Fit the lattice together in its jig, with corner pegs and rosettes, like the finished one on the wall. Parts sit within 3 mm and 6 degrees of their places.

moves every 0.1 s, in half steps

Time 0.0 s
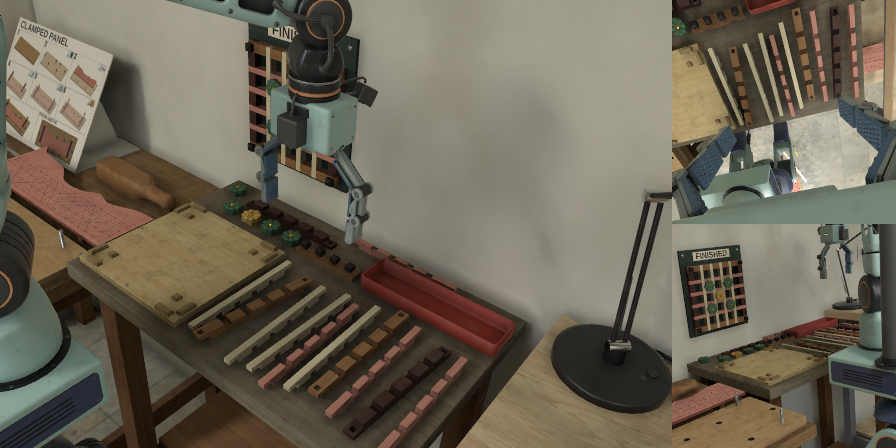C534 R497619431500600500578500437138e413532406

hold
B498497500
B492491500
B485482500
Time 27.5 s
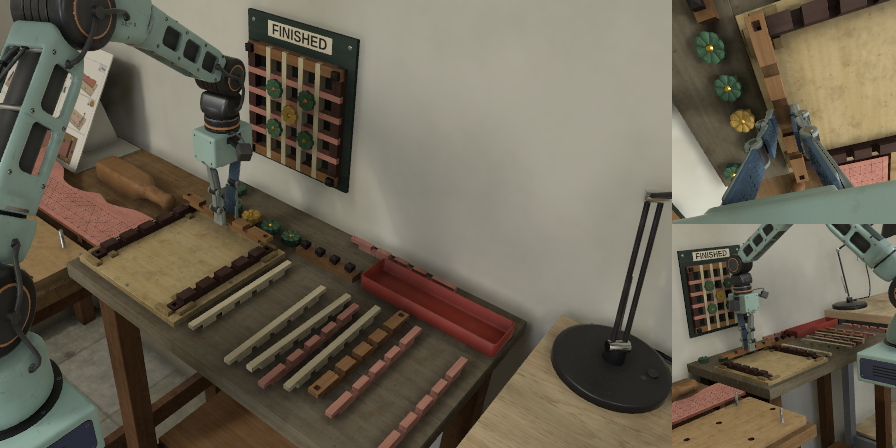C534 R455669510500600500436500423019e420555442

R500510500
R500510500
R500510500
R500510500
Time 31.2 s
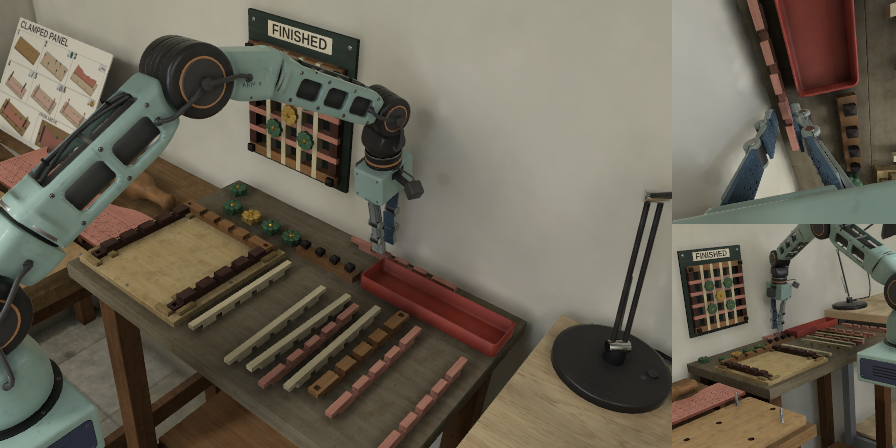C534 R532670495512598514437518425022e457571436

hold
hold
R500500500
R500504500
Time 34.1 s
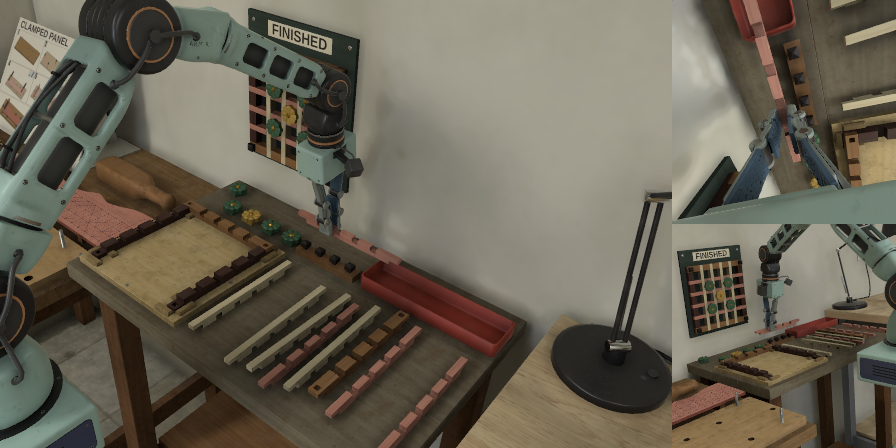C534 R503664498509599510436513424011e440557435

R397500517496500504500
R399500517496500504500
R399500517495500506500
R399500517495500506500
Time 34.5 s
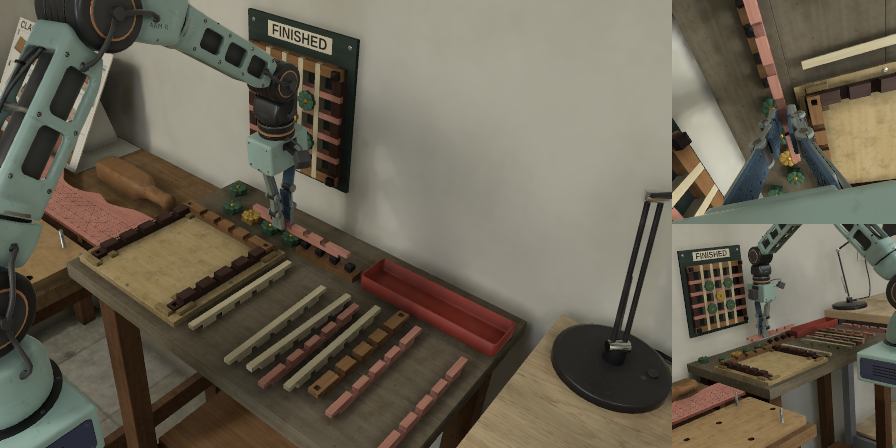C534 R483664501506600507436510424011e429552435

R399500517494500505500
R397500515494500505500
R397500517494500505500
R397500517496500504500
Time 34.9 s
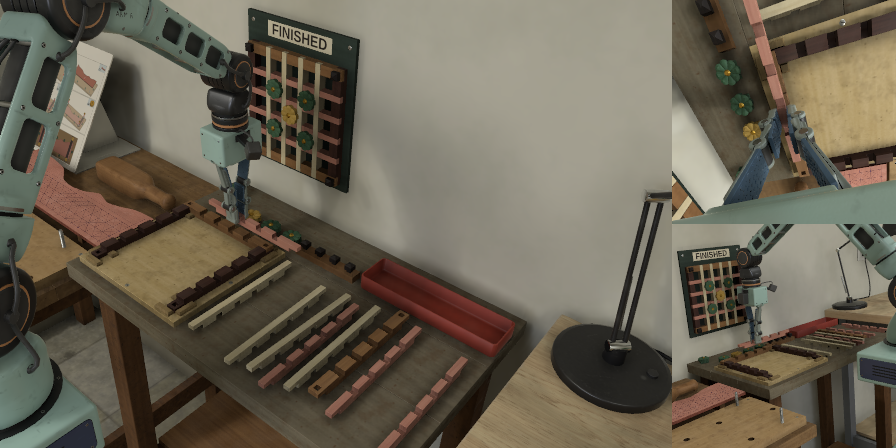C534 R461664505503600503436504424011e420550436

R405504516496498504500
R419506513496498504500
R447516509
R474524504
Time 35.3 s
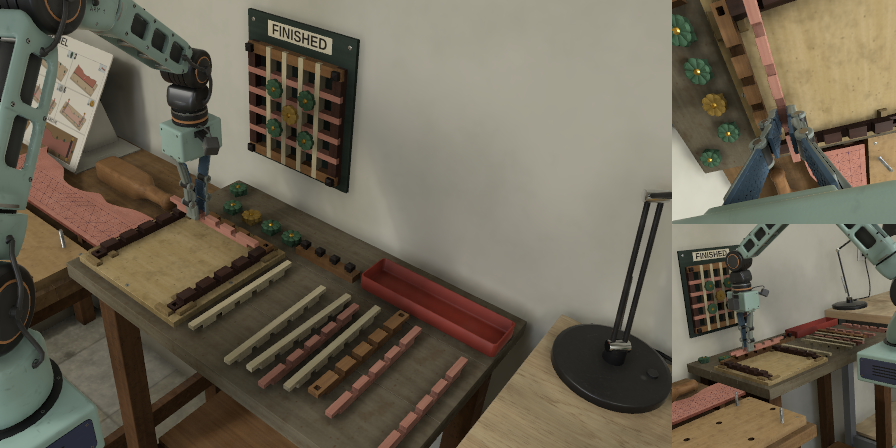C534 R441665508501600500436501423011e413549437

R492518501
R500506500
R500500500
hold
hold
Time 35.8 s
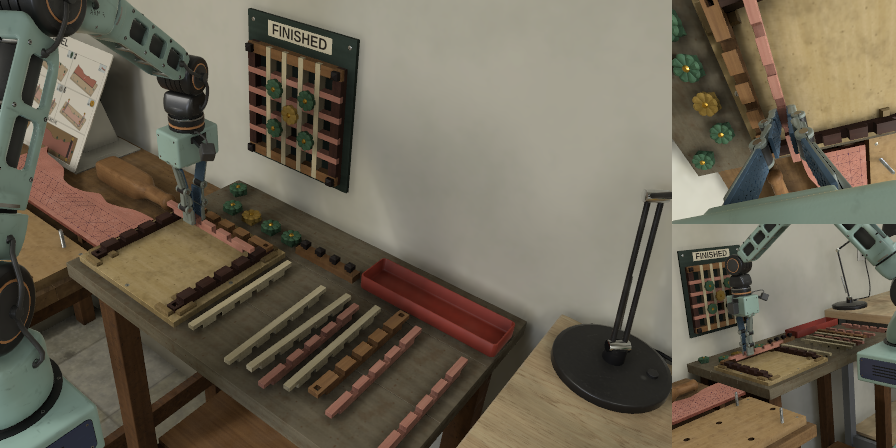C534 R439668508500600501436501423011e413550438

R500502500498500502500
R500504502496500502500
R500506502496500502500
R500508500
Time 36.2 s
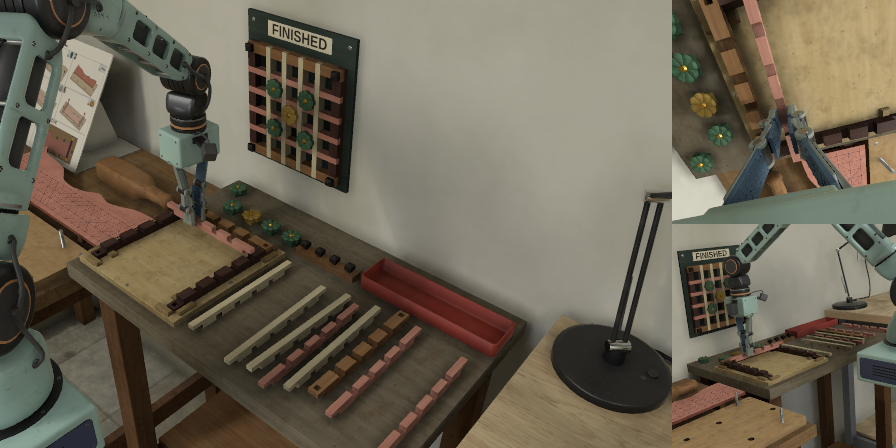C534 R439669508499600498436498423011e414551440

R500510500
R500510500
R500510500
R500508500
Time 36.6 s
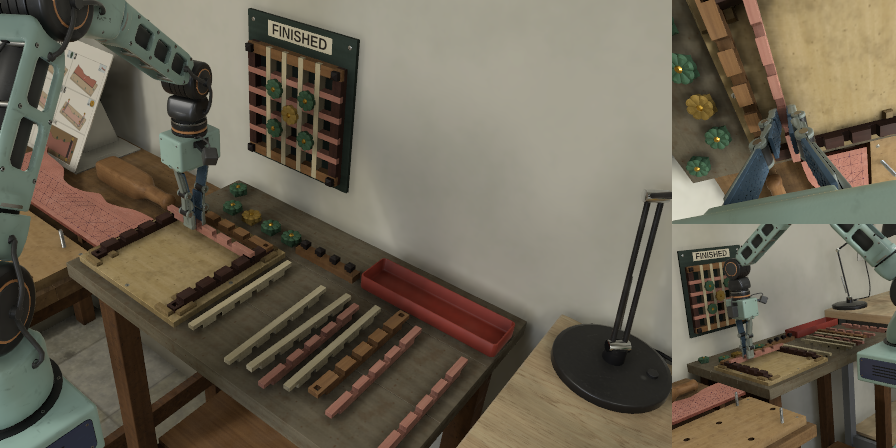C534 R439671508499600498436498423011e414552441

R500508500
R500510500
R500510500
R500510500
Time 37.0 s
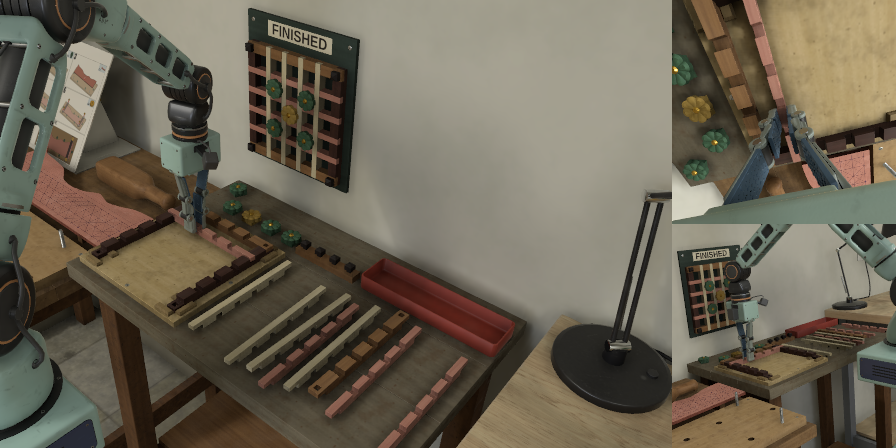C534 R439673508499600498436498423011e414553441

hold
hold
R500502500500500500510
R500502500500500500509
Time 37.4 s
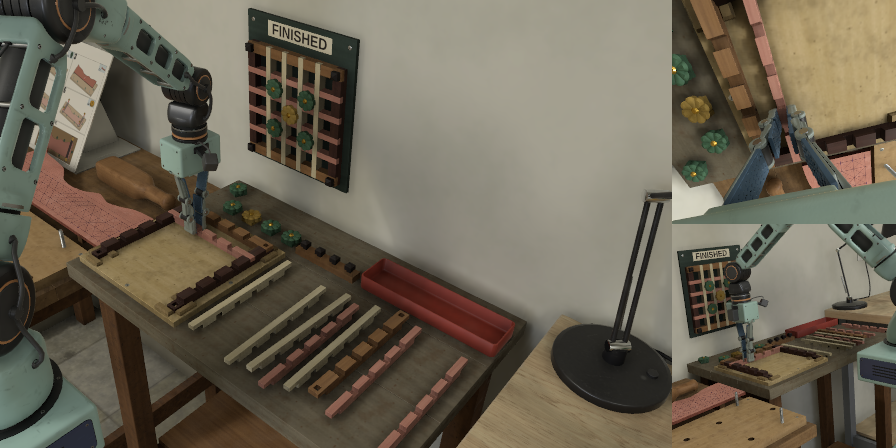C534 R439674508499600498436498423012e414553442

hold
hold
hold
R500488500
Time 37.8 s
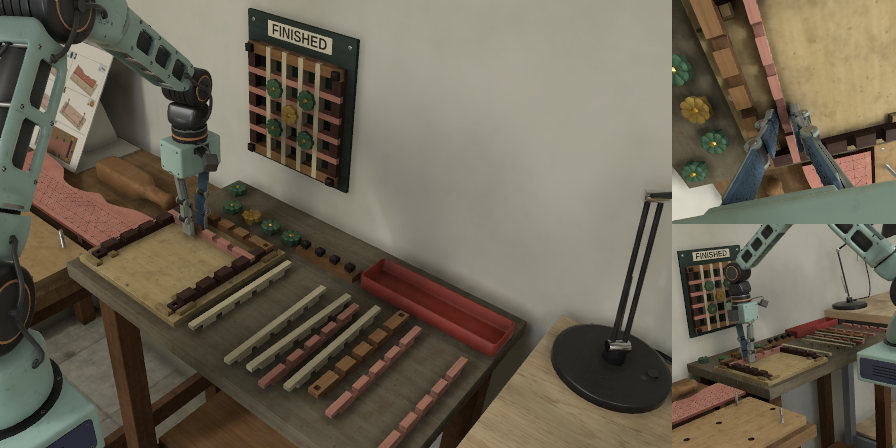C534 R439674508499600498436498423020e414553442

R500470500500500500507
R513456487500492500500
R530450471500484500500
R546466454500476500500
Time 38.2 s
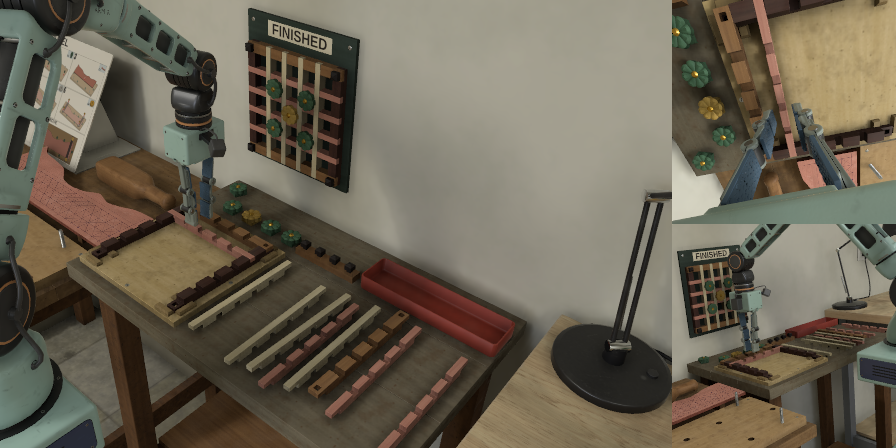C534 R442665505499600499441498419027e415549437

R559486443500468500500
R563500438500464500500
R563502438500464500500
R563500438500464500500
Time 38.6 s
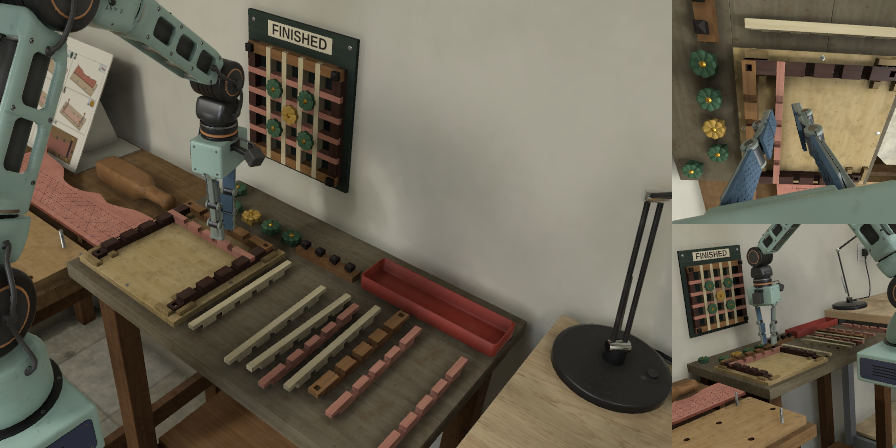C534 R458664491499600499467499406027e421545429

R563500436500464500500
R563500436500464500500
R563500438500466500500
R565500436498464500500
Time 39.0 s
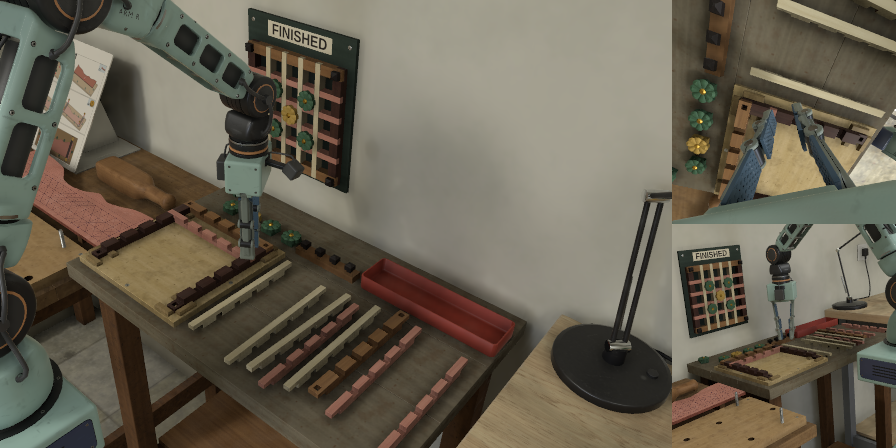C534 R472664477499600499493499400027e427543422

R563500436498464500500
R563500436500464498500
R563500436500464498500
R565500436500464500500
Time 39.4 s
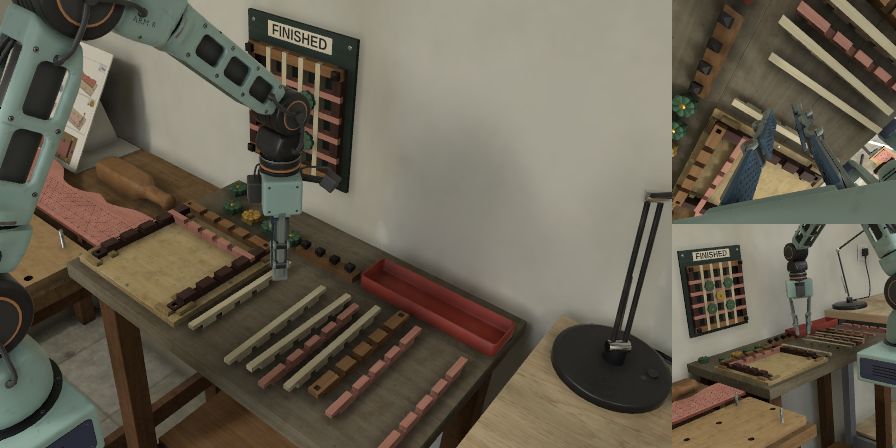C534 R486664463500600499521499402027e432542416

R563500438500464500500
R563500438500464500500
R561500439500464500500
R563500436500464498500
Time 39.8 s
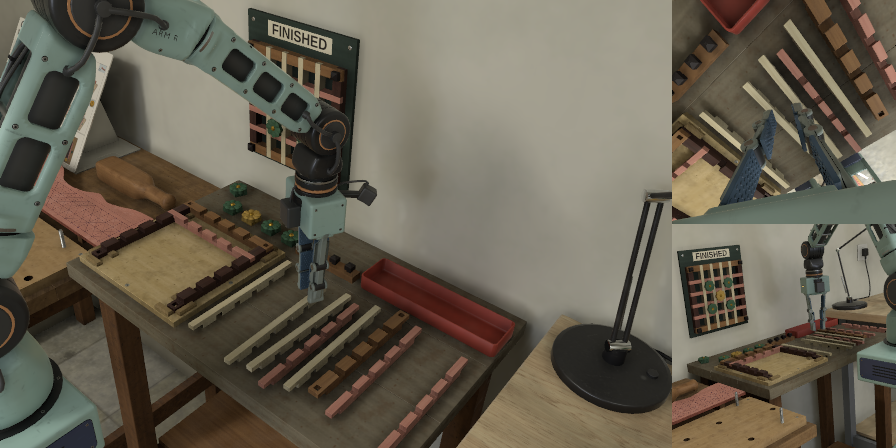C534 R499664449499600499546500411027e439542410

R563500436500464498500
R565498436500464500500
R565500436500464500500
R557510443500468498500
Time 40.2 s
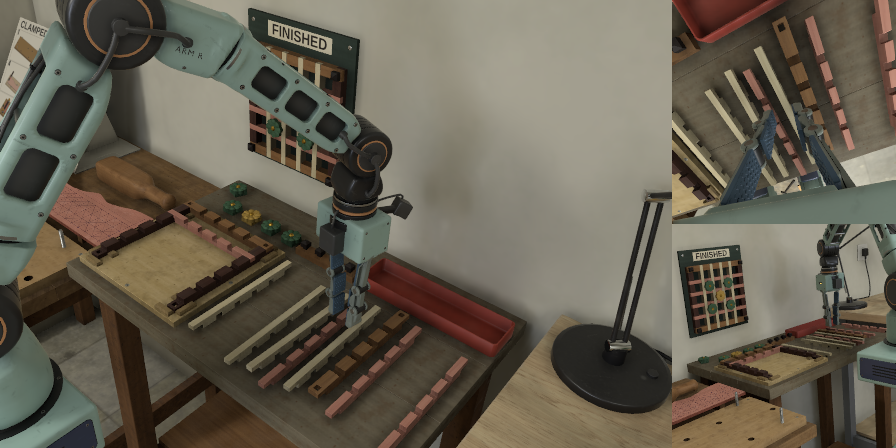C534 R513664435500600500568500427027e446544405

R550522450500472498500e538518477
R531530469500482500500
R515530487500492498500
R502520498
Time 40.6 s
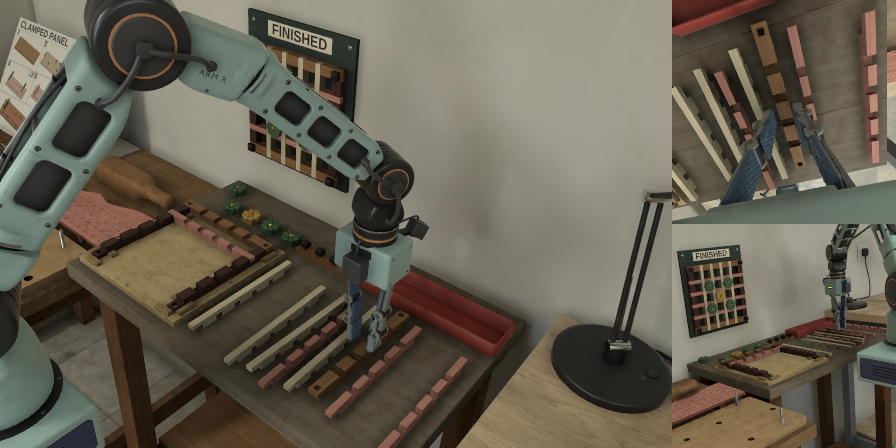C534 R519670429500600500576500435027e453548401

R500508500
R500502500500500500500
hold
hold
R500506500
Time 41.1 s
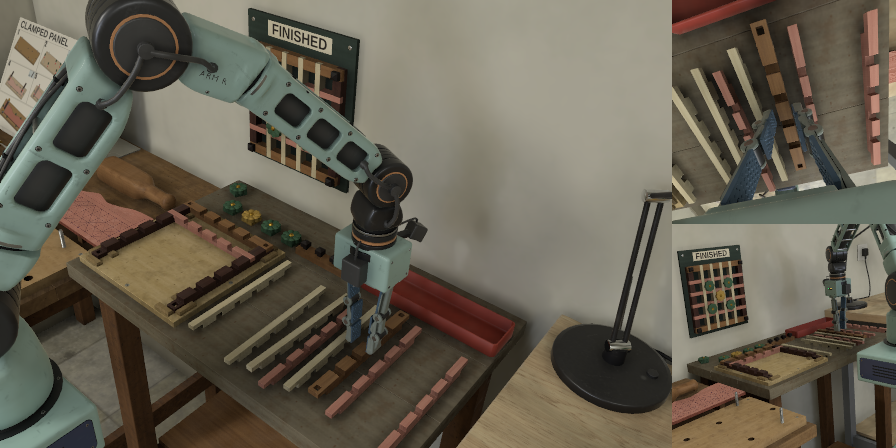C534 R519670429500600500576500435027e453548402

R500516500
R500522500
R500520500
R502518500
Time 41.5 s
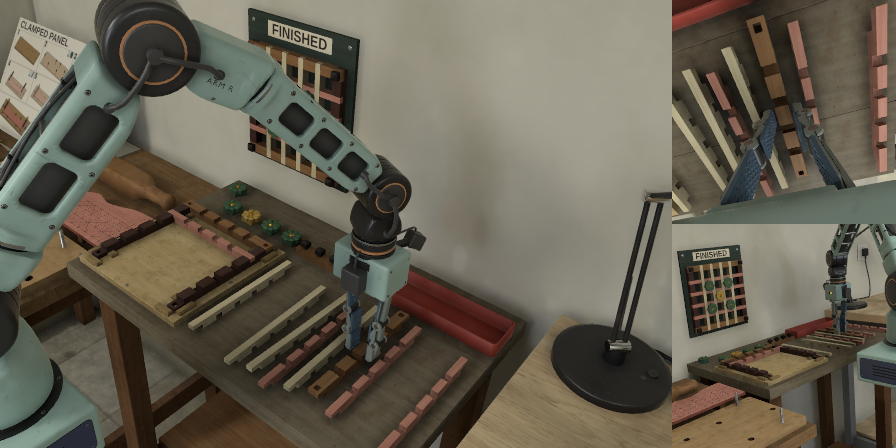C534 R519675429500600500576500435027e455550402

R500516500
R500512500
hold
hold
R500498500500500500484
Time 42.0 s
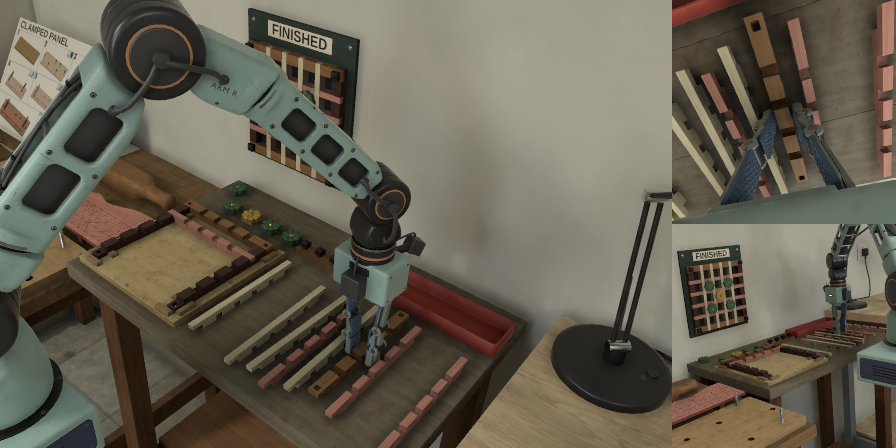C534 R519677429500600500576500435027e456551403

hold
hold
hold
hold
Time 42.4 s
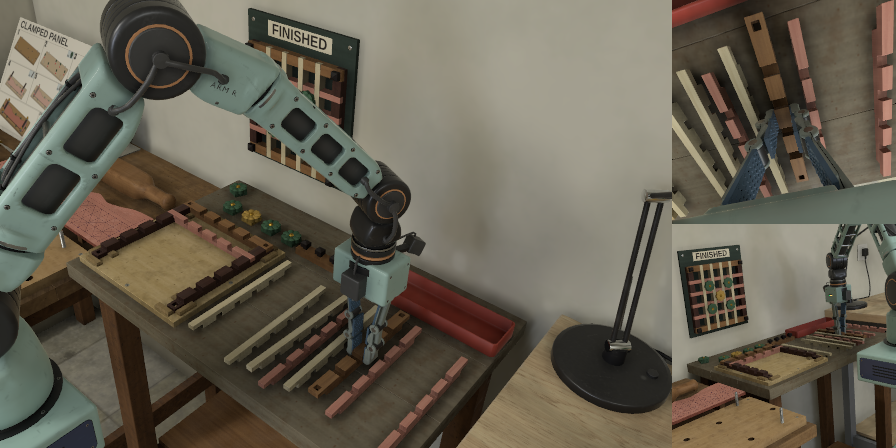C534 R519677429500600500576500435019e456551403

hold
hold
R500488500
R500470500
R488448505500494500500
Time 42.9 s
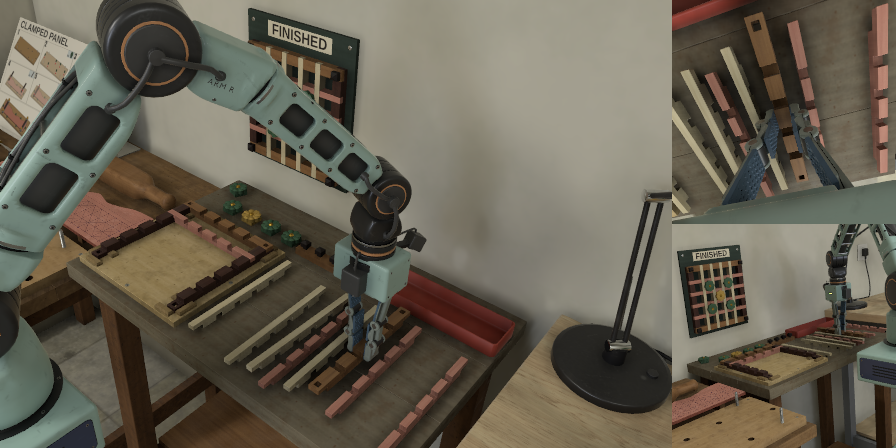C534 R519674429500600500576500435019e455549402

R473434510498488500500
R450450520498478500500
R432480528500468502500
R422496531500464502500
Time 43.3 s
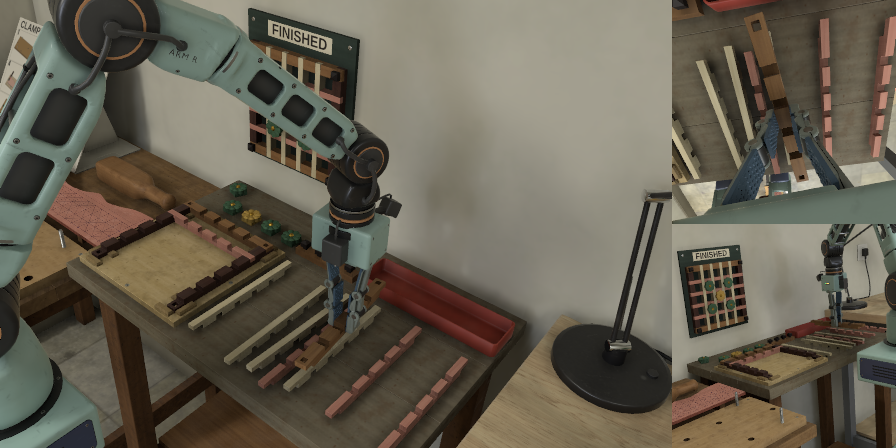C534 R511664433501600499584499446019e445543400

R420498531500464502500
R422500531500464500500
R422502531500464500500
R421500533498464502500
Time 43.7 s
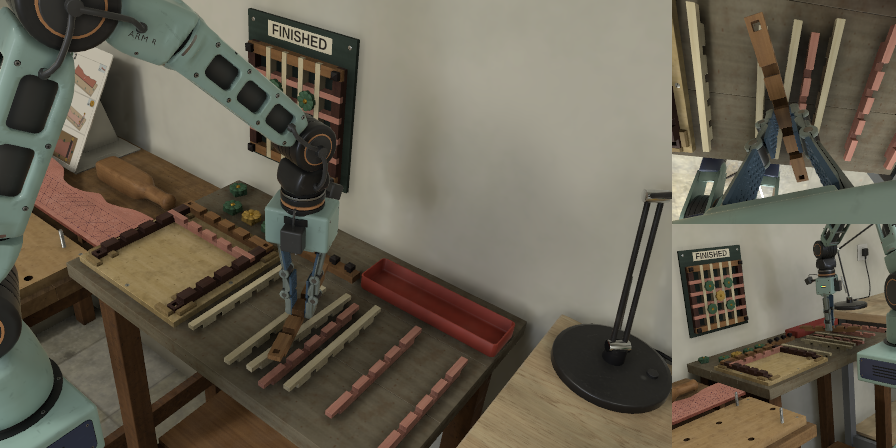C534 R492664440501600500597499474019e436538400

R420500531498464502500
R422500531500464502500
R422500531500464502500
R421500533500464502500
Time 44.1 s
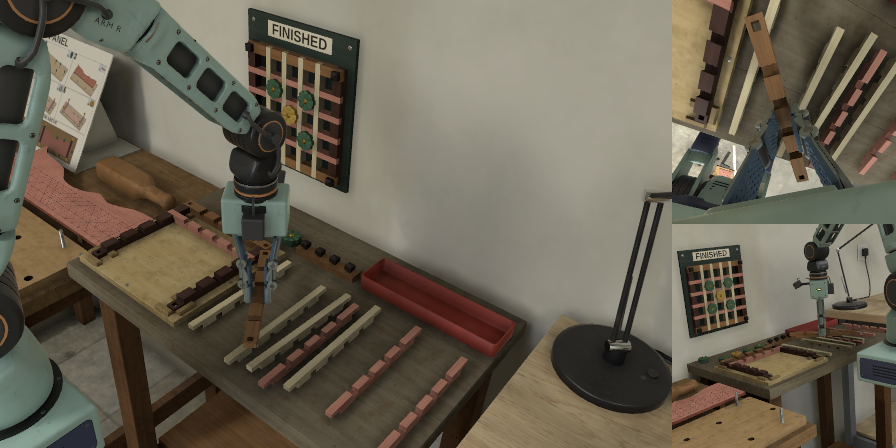C534 R474664447501600499600499502019e428536399

R421500533500464502500
R424500531500466500500
R422500531500464502500
R420500531500464502500
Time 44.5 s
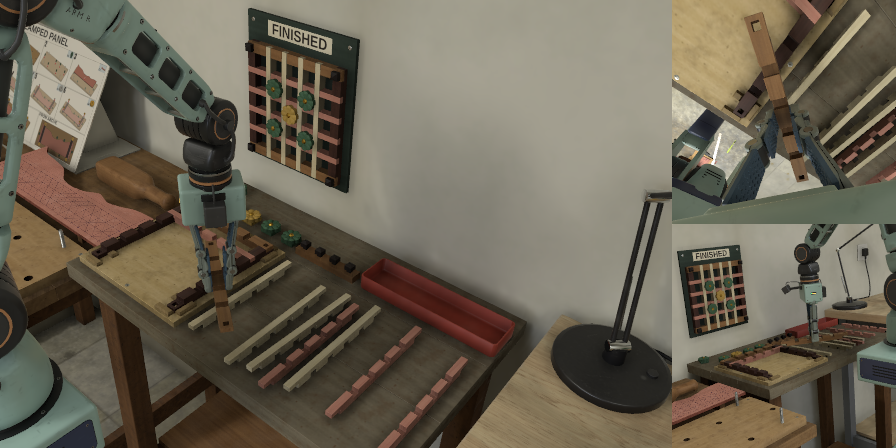C534 R457664454501600499596500529019e422534400

R420500531500464502500
R422500531500464502500
R423500533500464502500
R423500533502464502500
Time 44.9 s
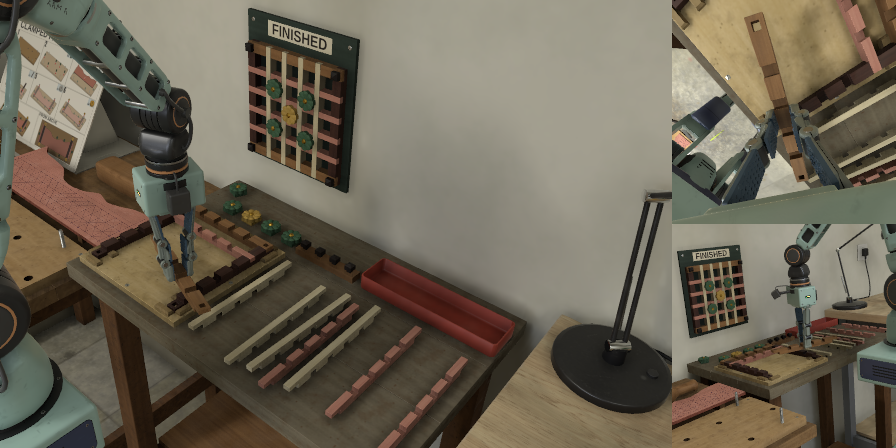C534 R442664460501600499586500551019e418533401

R422500531502464502500
R426502530500466500500
R434506528500470500500
R454514520500480502500
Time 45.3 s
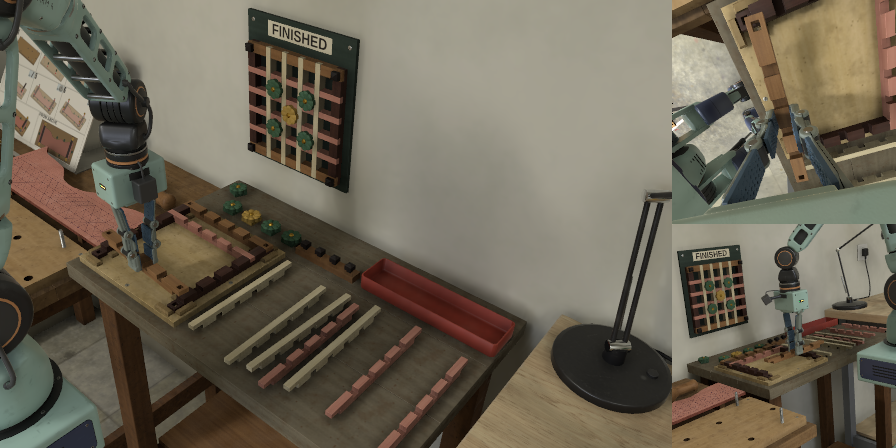C534 R423664467501600499567500574019e416534404

R475522510500490502500
R492518503500496502500
R498508500
hold
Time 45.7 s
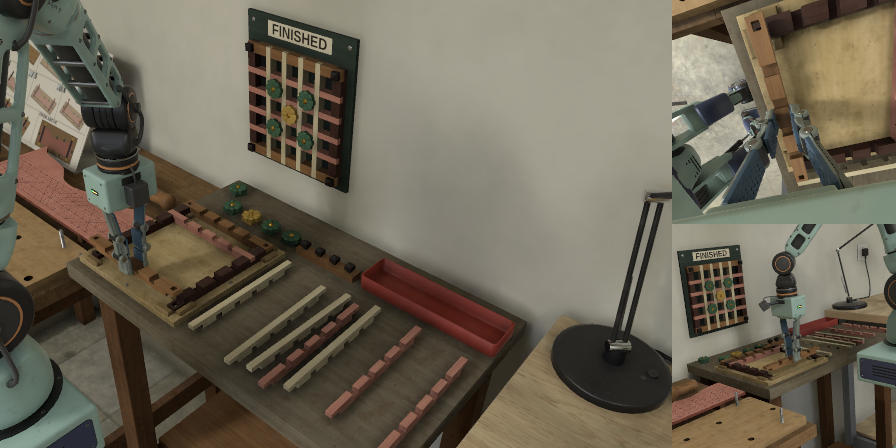C534 R420668469500600499563501577019e418535407

hold
hold
R500502498502500500500
R500504498
R500508498
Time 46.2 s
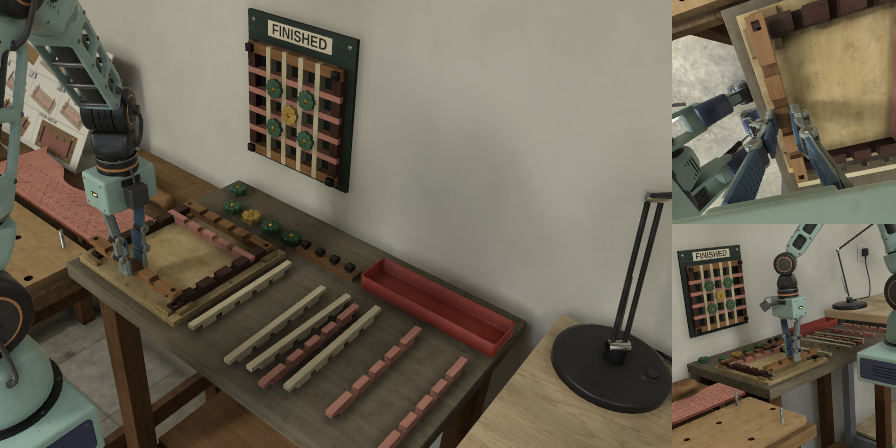C534 R420668468500600500564500577019e417535407

R500510500
R500510500
R500508500
R500508500
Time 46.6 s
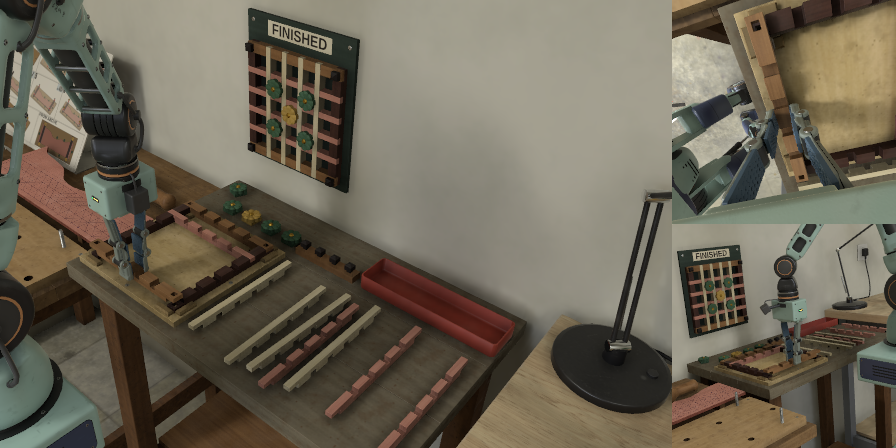C534 R420670468500600500564500577019e418535408

R500510500
R500510500
R500510500
R500510500
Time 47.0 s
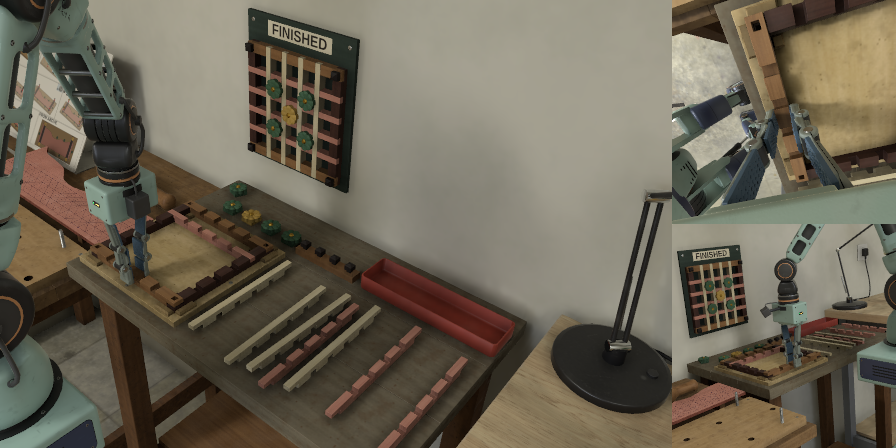C534 R420673468500600500564500577019e420536410

R500508500
hold
hold
R500502500500500500510
R500502500500500500509
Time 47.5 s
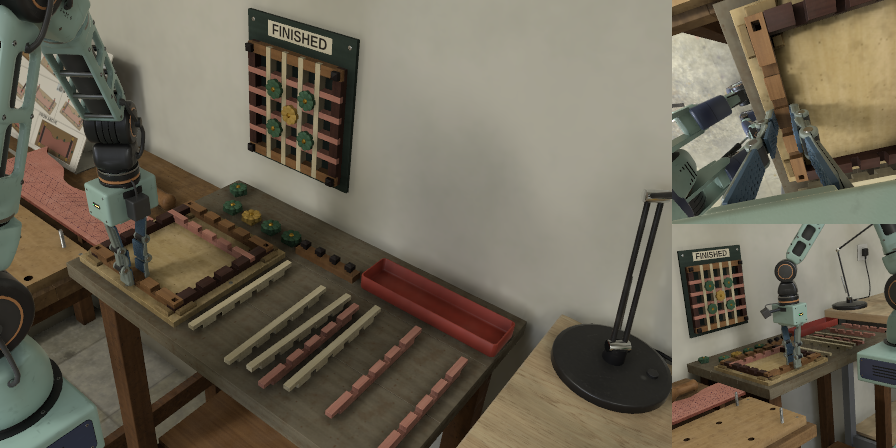C534 R420673468500600500564500577020e420536411

hold
hold
R500494500
R500478500
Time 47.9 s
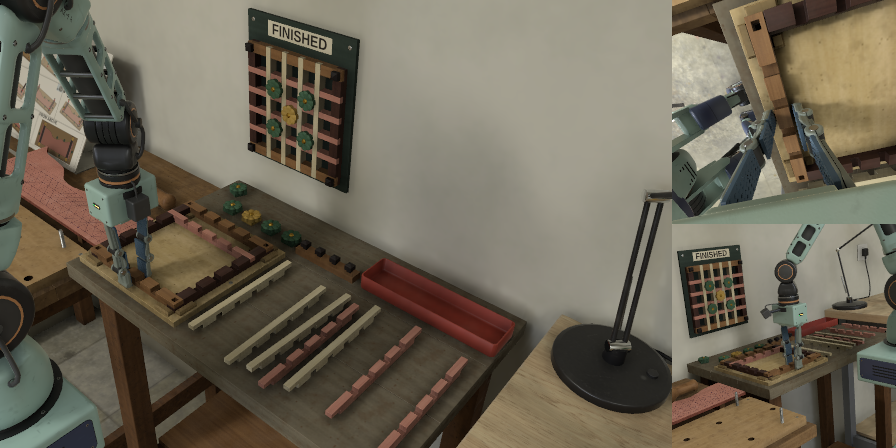C534 R420673468500600500564500577028e420536411

R508462497500504500494
R525452488500512500500
R548456476500520500500
R567476468500528500500
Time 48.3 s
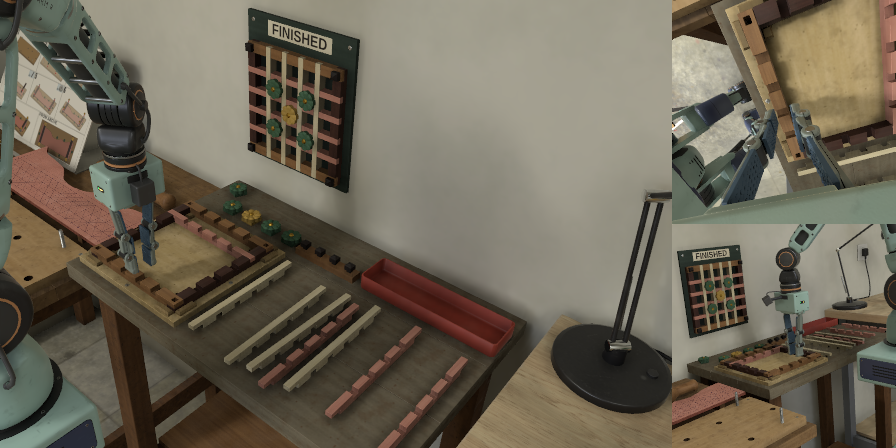C534 R426664466500600501570499571022e416533402

R579496463498534500500
R583502461498536500500
R583500461500536500500
R585500461500536498500
